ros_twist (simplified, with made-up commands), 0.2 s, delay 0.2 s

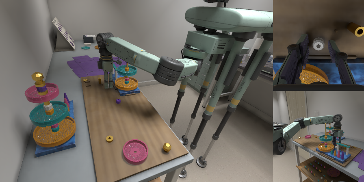R 704 -123 42, 0 0 -100, 2 -100 0, 40. Base. Camera 836 596 450, -35 -77 -53, -93 37 7

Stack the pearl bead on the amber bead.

twist: {linear: {x: 0.000, y: 0.000, z: 0.000}, angular: {x: 0.00, y: 0.00, z: 0.00}}
gripper: {position: 0.012}
cmd_vel: {linear: {x: 0.000, y: 0.000}, angular: {z: 0.00}}
